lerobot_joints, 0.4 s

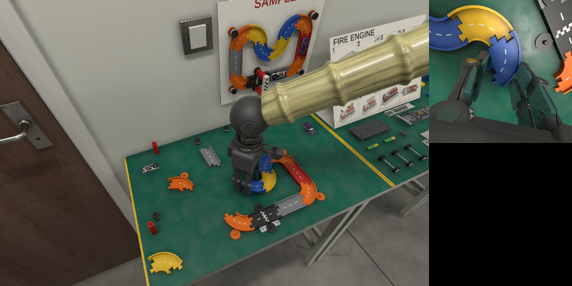R joints 129 23 53 115 -62 -61 21, 623 -2 33, 0 -1 -100, -78 62 0, 42. Torso joints 449. Base. Camera 260 127 583, 69 -9 -72, -18 -98 -5
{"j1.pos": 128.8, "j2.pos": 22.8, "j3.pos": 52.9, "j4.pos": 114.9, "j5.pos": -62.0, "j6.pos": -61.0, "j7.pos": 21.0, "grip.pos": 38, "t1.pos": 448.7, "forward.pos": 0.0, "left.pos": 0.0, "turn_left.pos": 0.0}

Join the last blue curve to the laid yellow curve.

{"j1.pos": 128.6, "j2.pos": 22.6, "j3.pos": 52.4, "j4.pos": 115.1, "j5.pos": -62.4, "j6.pos": -60.4, "j7.pos": 21.5, "grip.pos": 33, "t1.pos": 448.7, "forward.pos": 0.0, "left.pos": 0.0, "turn_left.pos": 0.0}
